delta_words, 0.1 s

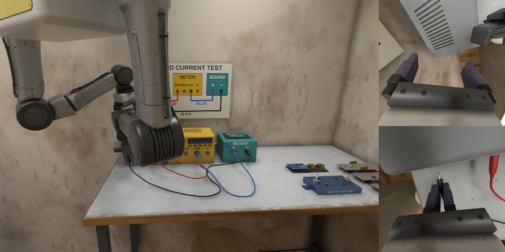R -229 340 789, -3 95 31, 99 0 11, 11. L -256 198 926, 7 98 17, -48 19 -86, 94. Base. Camera 402, 0 26 97, 100 0 0

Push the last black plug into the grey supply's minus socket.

R left 1 away 4 tipaway 0 close 11 L right 0 tipaway 0 B500500500
